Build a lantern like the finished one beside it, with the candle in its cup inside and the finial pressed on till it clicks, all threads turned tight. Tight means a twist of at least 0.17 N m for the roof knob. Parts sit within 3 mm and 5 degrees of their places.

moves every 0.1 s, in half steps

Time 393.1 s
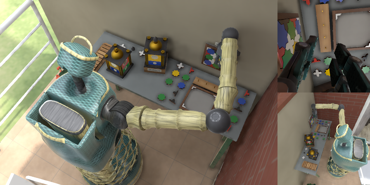C561 R606842491499600500423499436034e572799376

R606490473500472497500e505506509
R607492475500472497500e505504513
R606492476499472496500e506502518
R600496475499472496500
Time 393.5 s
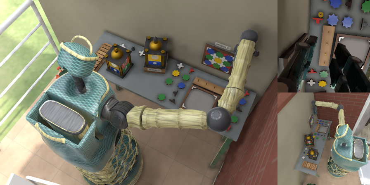C561 R629841485499600500438500421034e573800378

R584508480499472498500
R569524484499476498500e502496519
R553546489500486497500
R538566493
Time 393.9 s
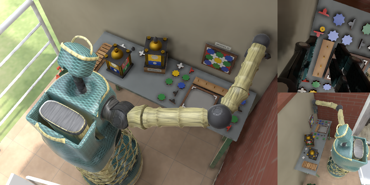C561 R643848481499600500450499413034e575800382

R520580497
R507584499
R500588500
R496588501e509536493
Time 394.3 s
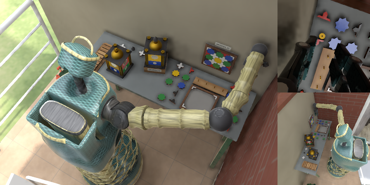C561 R645867480500600500450500413034e576806382

R495586504e509536495
R497586502e509532498
R496588501e508528501
R496588501e507530499
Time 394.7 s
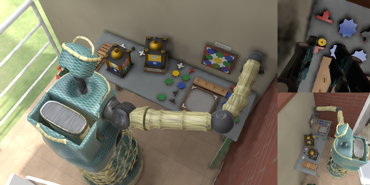C561 R645887480500600500450500413034e578812381

R496586501
R494582502
R494566502
R496544501
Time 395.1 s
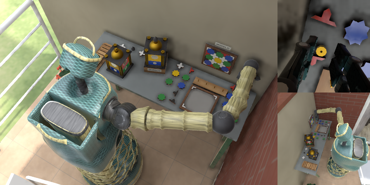C561 R645903480500600500450500413034e579816383

R497520502
hold
hold
hold
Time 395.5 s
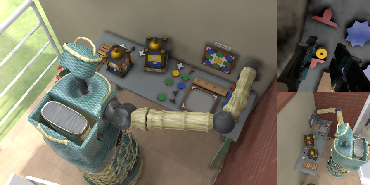C561 R645905481500600500450500413034e580816384

hold
hold
R497500500
R496498498
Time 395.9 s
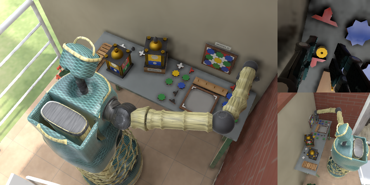C561 R645904481500600500450500413034e580816383

hold
hold
hold
R500516500
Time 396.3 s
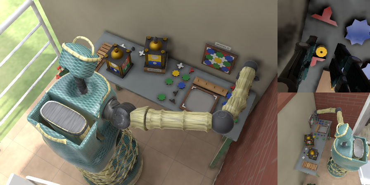C561 R645904481500600500450500413034e580817383

R500530500
R500538500
R500540500
R500538500e505518506
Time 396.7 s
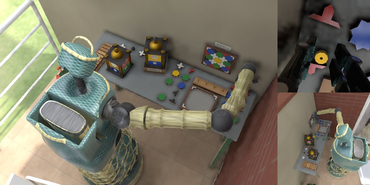C561 R645912481500600500450500413034e580818385

R500530500
R499518498
hold
hold
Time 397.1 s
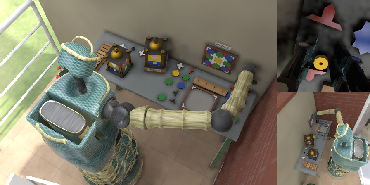C561 R645915481500600500450500413034e581820386

R498500501500500500477
hold
hold
R496498501
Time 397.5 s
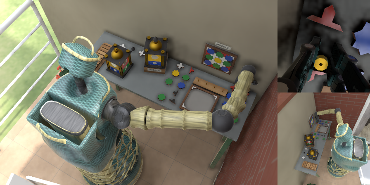C561 R645915481500600500450500413022e581820386

hold
hold
hold
hold
